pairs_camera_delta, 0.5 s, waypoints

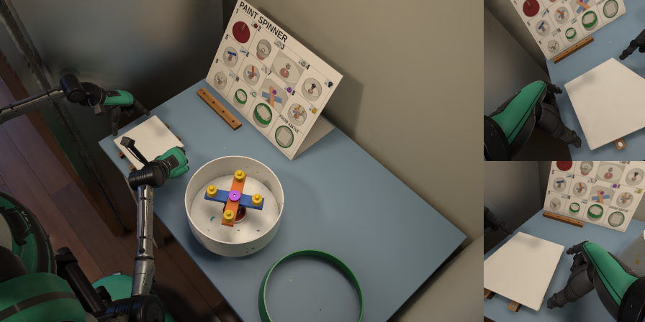R -218 4 1250, -30 16 94, 76 -55 34, 72, tips 15 -12 123, 15 106 124, 6 43 74, -10 40 66, -19 34 60. L -339 -119 1324, 12 64 76, -76 55 -34, 72, tips 15 12 123, 15 -106 124, 6 -44 74, -10 -41 66, -20 -34 61. Base. Camera 1096, 1 -53 -85

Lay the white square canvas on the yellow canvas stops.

R: position x=-8 y=-5 z=+9 rotation rx=+0.0 ry=+0.1 rz=+0.0 grip=-1 thumb thumb_x=+0 thumb_y=+0 thumb_z=+0 index index_x=+0 index_y=+0 index_z=+0 middle middle_x=+0 middle_y=+0 middle_z=+0 ring ring_x=+0 ring_y=+0 ring_z=+0 little little_x=+0 little_y=+1 little_z=-1 | L: position x=+7 y=+11 z=+0 rotation rx=+0.6 ry=-0.3 rz=+0.3 grip=-1 thumb thumb_x=+0 thumb_y=+0 thumb_z=+0 index index_x=+0 index_y=+0 index_z=+0 middle middle_x=+0 middle_y=+0 middle_z=+0 ring ring_x=+0 ring_y=+0 ring_z=-1 little little_x=+0 little_y=+0 little_z=+0
